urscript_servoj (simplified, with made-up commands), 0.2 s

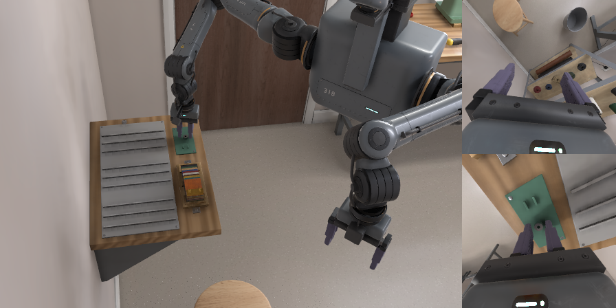R joints 79 109 -115 119 -56 -13 -115, 185 -535 25, 0 0 -100, 49 -87 0, 27. L joints 135 14 -137 69 -77 51 132, 584 219 412, 0 0 -100, 0 100 0, 94. Torso joints 589. Base. Camera 1282 328 1331, -60 -37 -71, -56 83 5
right: servoj([1.3704, 1.9098, -2.0046, 2.0722, -0.9853, -0.2221, -2.0034])
right: rq_move(181)
left: servoj([2.3525, 0.2484, -2.3992, 1.2116, -1.3460, 0.8986, 2.3097])
left: rq_move(0)
set_torso([0.589])
set_base([0.000, 0.000, 0.0000])

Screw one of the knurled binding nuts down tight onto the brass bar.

right: servoj([1.3634, 1.8941, -2.0234, 2.0596, -0.9564, -0.2261, -2.0071])
set_base([0.000, 0.000, -0.0001])
